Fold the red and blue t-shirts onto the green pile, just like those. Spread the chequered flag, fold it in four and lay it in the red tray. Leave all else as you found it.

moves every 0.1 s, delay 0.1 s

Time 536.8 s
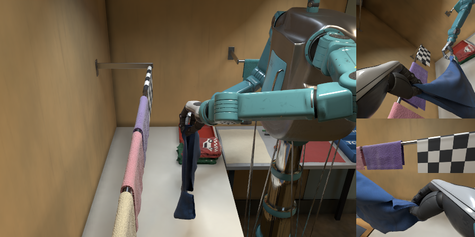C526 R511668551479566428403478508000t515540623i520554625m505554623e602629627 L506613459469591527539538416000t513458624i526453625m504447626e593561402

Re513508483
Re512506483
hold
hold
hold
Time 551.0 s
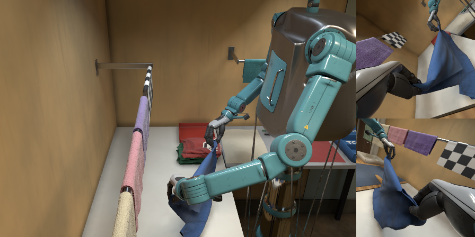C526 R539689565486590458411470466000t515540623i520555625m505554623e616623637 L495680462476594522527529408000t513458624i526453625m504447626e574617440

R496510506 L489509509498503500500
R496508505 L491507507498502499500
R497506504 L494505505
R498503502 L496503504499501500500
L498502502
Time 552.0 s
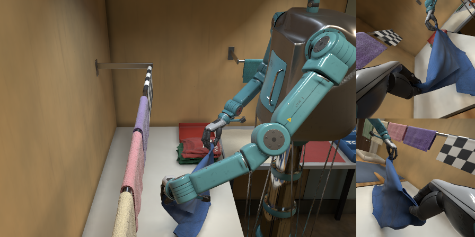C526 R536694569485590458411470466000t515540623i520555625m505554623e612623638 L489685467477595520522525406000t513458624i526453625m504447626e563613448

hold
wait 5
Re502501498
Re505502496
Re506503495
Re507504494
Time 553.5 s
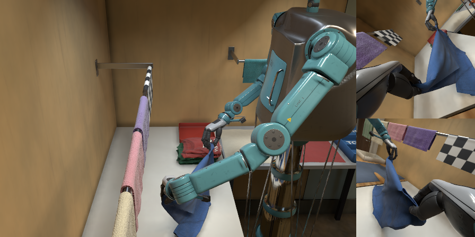C526 R536694569486590458411470466000t515540623i520555625m505554623e618626632 L489685467477595520522525406000t513458624i526453625m504447626e563613448

Re519510471
R500500500500500501500e519510464
R500500500e518510458
Re514509458
Re508505473
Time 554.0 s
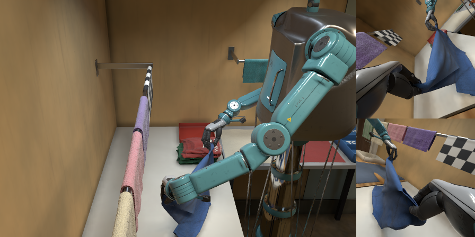C526 R536694568485589458411469466000t515540623i520555625m505554623e628632612 L490685467477595520522525406000t513458624i526453625m504447626e563613448

hold
hold
hold
hold
hold
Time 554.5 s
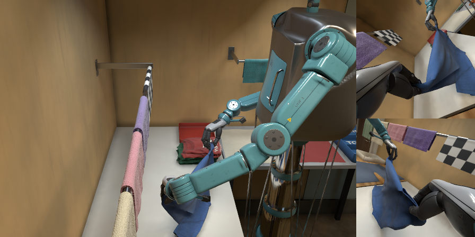C526 R536694569485589458411469466000t515540623i520555625m505554623e629632609 L490685467478595520522525406000t513458624i526453625m504447626e563613448

hold
hold
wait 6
Re502504499 L500499499e502504497
R500499500e503507499 Le505509495
Re504509499 Le507512493
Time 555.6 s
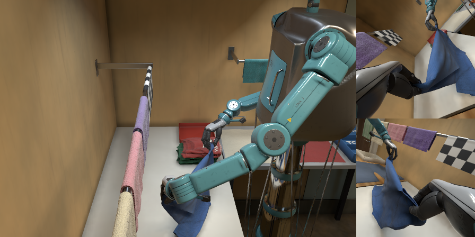C526 R536694569485590458411469466000t515540623i520555625m505554623e629632609 L489685467477595520522525406000t513458624i526453625m504447626e564614447

Re504510500 Le507513493
Re504511500 Le507514493
Re504513500 Le507516492
Re505515499 L499499500e507517491
Re505517498 Le507518491
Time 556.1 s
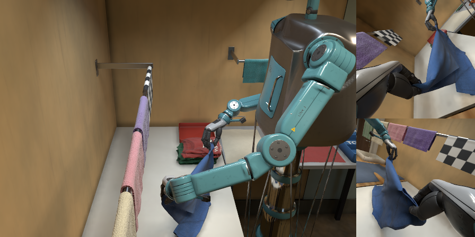C526 R536694568485590458411469466000t515540623i520555625m505554623e631638609 L489685467478595520522525406000t513458624i526453625m504447626e567621444

Re505518498 Le506518491
R500499500e504519499 L500499500e506519491
Re504520499 Le505519491
Re503520499 Le504519491
Re503520499 Le503518491
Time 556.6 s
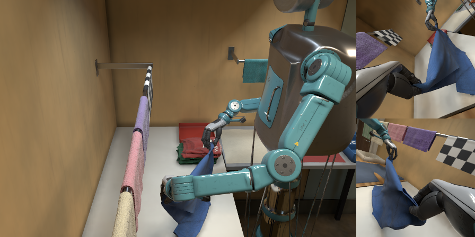C526 R536694568485590458411469466000t515540623i520555625m505554623e634649608 L489685467478595520522525406000t513458624i526453625m504447626e571633438

Re502520499 Le503518492
Re501520499 Le502518493
Re500520499 Le501517493
Re500520499 Le501517493
Re499521500 Le500517493
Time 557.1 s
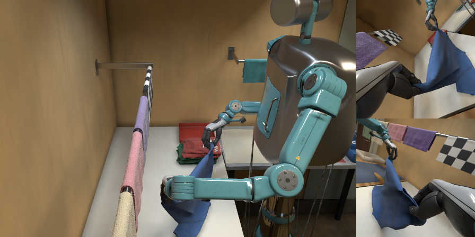C526 R536693568485590458411469466000t515540623i520555625m505554623e635658607 L489685467477595520522525406000t513458624i526453625m504447626e572640435

Re499522500 Le500517493
Re498522500 Le499517493
Re497522499 Le499516493
R500500501e496522500 L500500500e498516493
Re495523500 Le498516494
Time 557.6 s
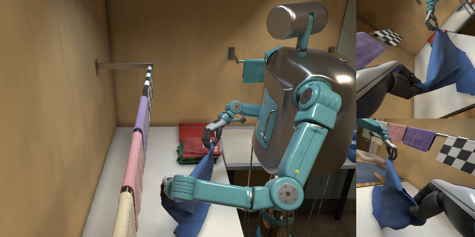C526 R536694568485590458411469466000t515540623i520555625m505554623e634669607 L489685467477595520522525406000t513458624i526453625m504447626e572649431

Re494523500 Le497517494
Re494520500 Le497514495
Re495515501 Le498511496
R500501500e496512501 L500500500e498508497
Re496510501 L500501500e498507498
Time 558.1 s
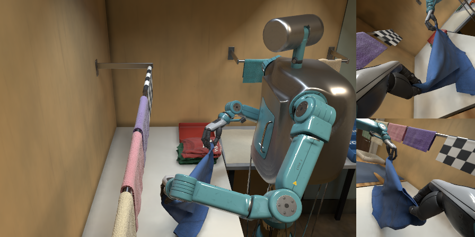C526 R536693569485590458411469466000t515540623i520555625m505554623e632679607 L489685467477595520522525406000t513458624i526453625m504447626e571657428

Le498505499
hold
Re498504500 L500501500e499502499
hold
hold
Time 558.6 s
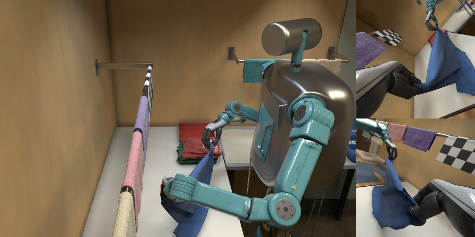C526 R536694569485590458411469466000t515540623i520555625m505554623e631683607 L489685467477595520522525406000t513458624i526453625m504447626e571659427

hold
hold
hold
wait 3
R500502500 L499502501
R498504501e499498510 L498503502
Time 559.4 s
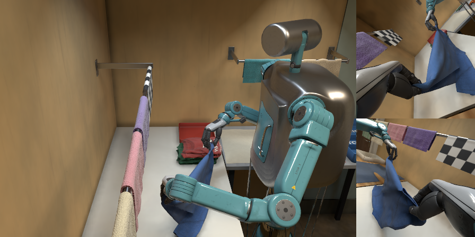C526 R536694569485590458411469466000t515540623i520555625m505554623e631683607 L489685467478595520522525406000t513458624i526453625m504447626e571660427

R497506502e497498515 L497505503
R496507503e497498514 L495507505
R495510503 L493510507
R493512504 L491512507
R492513505 L491513508
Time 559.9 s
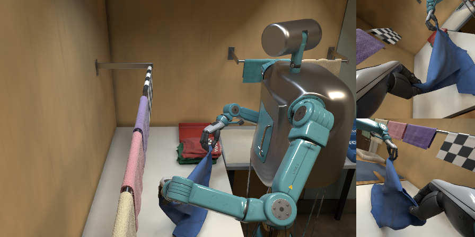C526 R534698570485589458411469466000t515540623i520555625m505554623e630683612 L487689470478595520522525406000t513458624i526453625m504447626e569661429

R492513506 L490513509
R492513505 L490513508
R492513505 L490513508
R492513505 L489512508
R492513506 L489512509
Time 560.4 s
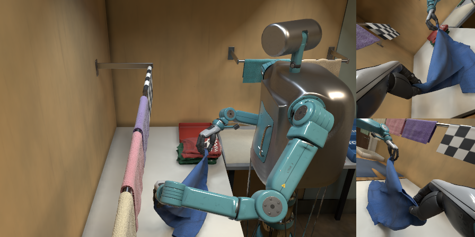C526 R530705572485589458411469466000t515540623i520555625m505554623e627683614 L482696474478595520522525406000t513458624i526453625m504447626e565662434

R491512505 L489512509
R491512505 L490512508
R492512505 L489512508499499501500
R492512506 L489512508499499502500
R491511506 L489511509499499503500
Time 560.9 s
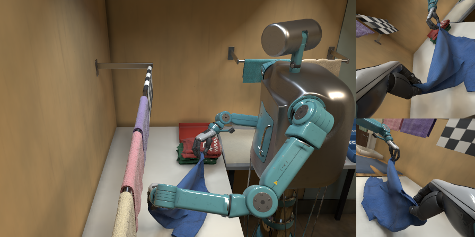C526 R525712575485589458411469466000t515540623i520555625m505554623e623683617 L475703479476595519522525406000t513458624i526453625m504447626e559663442

R491511506e491502501 L488511508498498503500
R491512506e491502500 L488511508498498503500
R491511506500499500500e491501501 L488511508
R491511506e491500503 L488511509499499502500
R490511506500500500500 L488511508498498503500
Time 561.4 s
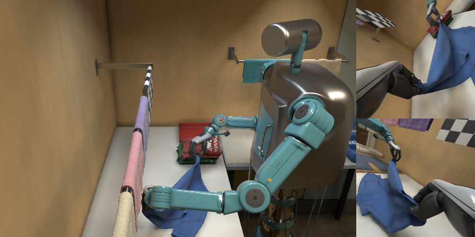C526 R521717578485589458412469465000t515540623i520555625m505554623e619684617 L470708483472595517524524406000t513458624i526453625m504447626e556663446

R491511506 L489511508498498503500
R491509506 L489509507
R492508506 L489507507499499502500
R494507505 L491507506499499502500
R496505503 L494505504499499502500
